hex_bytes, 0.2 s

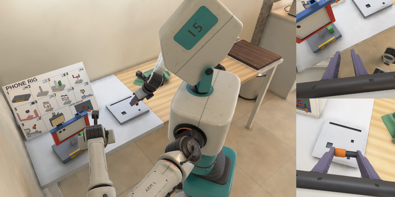R -61 852 997, -37 84 40, 74 0 68, 65. L -209 786 633, -15 84 52, 96 0 28, 33. Base. Camera 954, 0 64 77, 100 0 0

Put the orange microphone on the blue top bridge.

8C36B26F08F680068A912800800800800800800BEA800800800
